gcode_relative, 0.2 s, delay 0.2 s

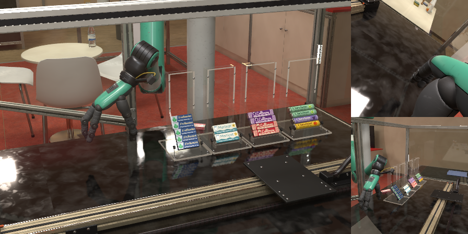R 379 483 981, 0 0 -100, 100 0 0, 119, tips 21 -14 152, 30 130 154, 6 130 155. Camera 661 1858 1582, -32 -87 -37, -94 34 -1

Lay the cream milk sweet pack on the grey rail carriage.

G91 G1 X0.0 Y0.0 Z0.0 A0.0 B0.0 C0.0 S100.8
M100 (index) -5.2 0.0 0.0
M100 (middle) 1.0 -52.4 -18.0
